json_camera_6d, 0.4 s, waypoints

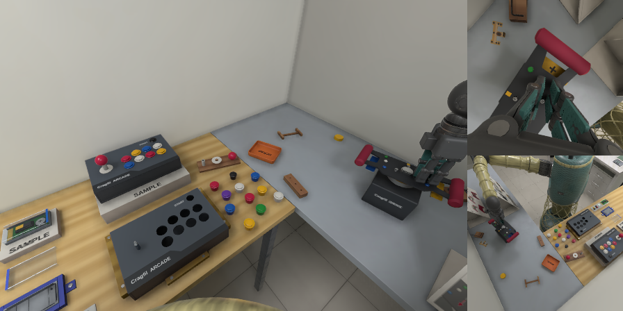R 547 56 584, 11 78 61, -40 60 -69, 13. Base. Camera 575, 0 -76 -65
{"arm": {"position": [0.547, 0.056, 0.584], "rotation": [0.911, 0.163, -0.379, -0.397, 0.600, -0.695], "gripper": 0.013}, "base": [0.000, 0.000, 0.000]}

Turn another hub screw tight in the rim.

{"arm": {"position": [0.546, 0.058, 0.583], "rotation": [0.865, 0.227, -0.448, -0.491, 0.569, -0.659], "gripper": 0.007}, "base": [0.000, 0.000, 0.000]}
